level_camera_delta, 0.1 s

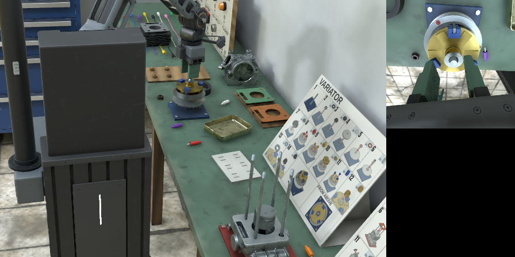R 33 799 1753, 0 100 0, 46 0 -89, 39. Base. Camera 946, 3 50 87, 100 -6 0

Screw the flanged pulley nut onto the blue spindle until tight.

R488490510500507500496 B500500500
